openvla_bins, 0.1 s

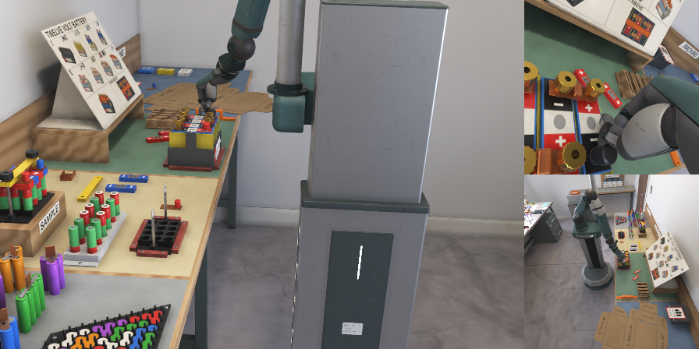R -158 -181 1753, -4 93 38, -73 -29 62, 0, tips 28 62 111, 18 45 119, 6 45 63. Base. Camera 1431, 4 -93 -37

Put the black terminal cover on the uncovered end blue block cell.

128 128 128 128 128 128 0 128 126 129 128 128 128 128 128 128 128 128 128
